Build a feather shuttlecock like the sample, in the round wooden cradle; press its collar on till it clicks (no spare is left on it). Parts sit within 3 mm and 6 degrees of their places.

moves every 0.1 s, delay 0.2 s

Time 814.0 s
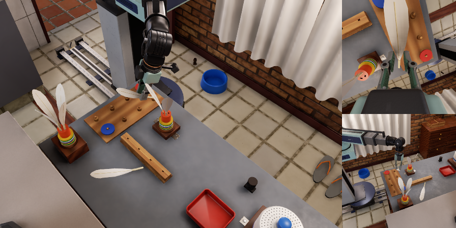C551 R476700437465593496463490592022e496648464

R531484492490502525500
R534485489490502525500
R535486486490502525500
R533486483490502524500
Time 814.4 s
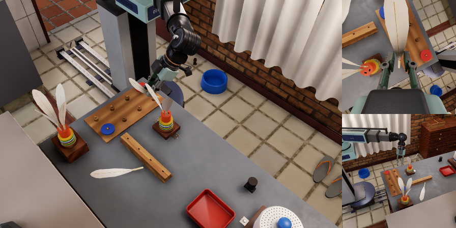C551 R485695435440580489468490594022e515651466

R530486482490501524500
R526487481490501525500
R523488481491500525500
R520489481492500526500
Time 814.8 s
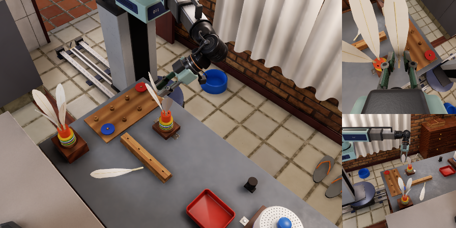C551 R495690430422559482472492596022e532657463

R518489480492499526500
R517491479493499525500
R515498480494498523500
R513505482495498519500
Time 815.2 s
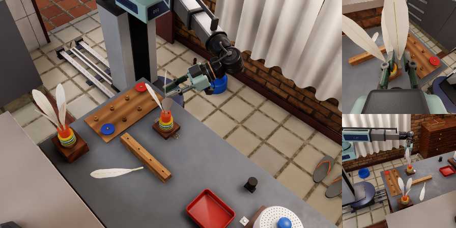C551 R501687424408533478474494596022e544667459

R508509488496498513500
R504509493498499507500
hold
hold
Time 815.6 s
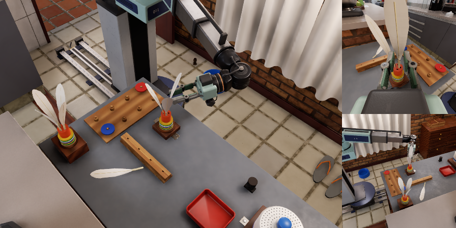C551 R505688419404513474473494596022e548677455

R500502500
hold
hold
hold
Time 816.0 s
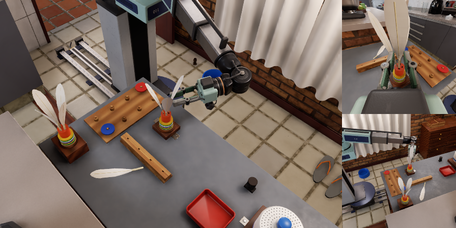C551 R505689419404512474473494596022e549678455

hold
R500501500
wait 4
R499500500
hold
hold
hold
R500502500
R500504500
R500505500
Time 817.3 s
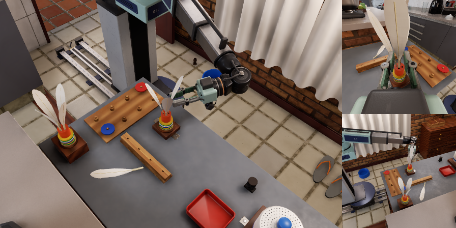C551 R505689419404512474473494596022e548678455

hold
hold
hold
hold
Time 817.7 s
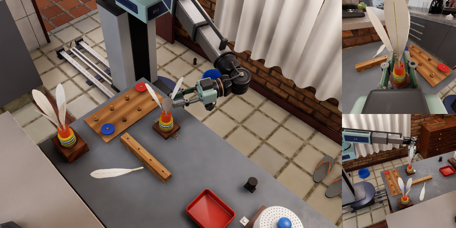C551 R505690419404512474473494596022e548679455

R500507500
R500513500
R500513500
hold
hold
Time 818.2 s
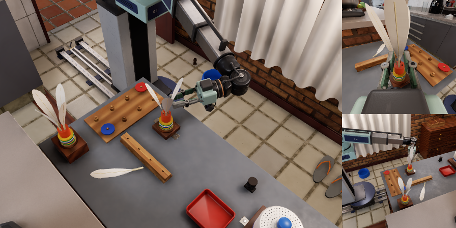C551 R505693419404512474473494596022e548682455

hold
hold
R500500500500500500516
hold
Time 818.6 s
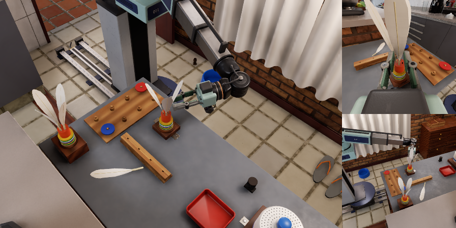C551 R505694419404512474473494596022e548682455

hold
hold
R502499500
R512493502
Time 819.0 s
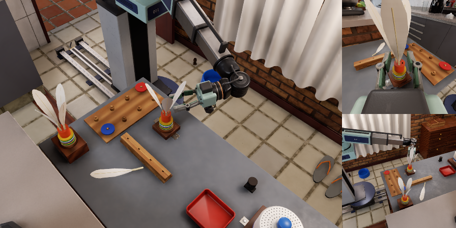C551 R505694419404512474473494596038e548682455

R521487504500499499500
R522489506501494497500
R516495508502489494504
R504504508504484492500
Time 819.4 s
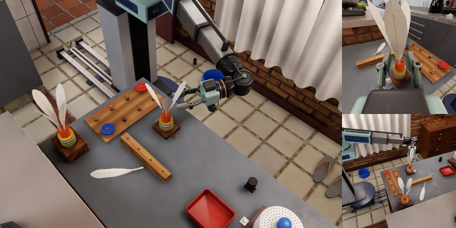C551 R510691419405513473472494596038e552680457

R496510508505481491506
R492514507505479490500
R490516507505479490500
R490516507505478490500
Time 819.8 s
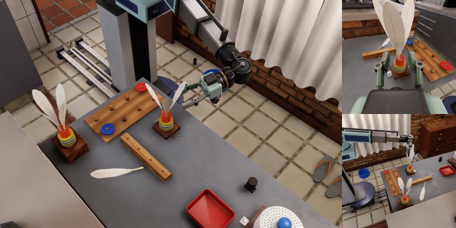C551 R510693422413523457454493589045e548676468

R489516508505478490505
R489516508505478489500
R489516507504479489500
R488517504504480489500
